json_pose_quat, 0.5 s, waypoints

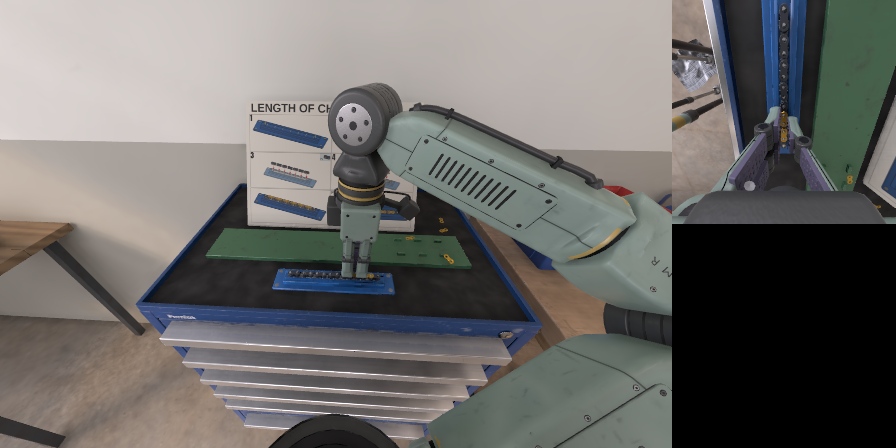R 520 -41 49, 0 0 -100, 100 -8 0, 7. Base. Head -1 37. Camera 243 -2 354, 80 -2 -60, -2 -100 0
{"arm": {"position": [0.520, -0.041, 0.049], "rotation": [0.001, -0.733, -0.680, -0.002], "gripper": 0.007}, "base": [0.000, 0.000, 0.000], "head": [-0.020, 0.648]}

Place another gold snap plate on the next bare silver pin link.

{"arm": {"position": [0.524, -0.045, 0.056], "rotation": [0.001, -0.765, -0.644, -0.002], "gripper": 0.018}}
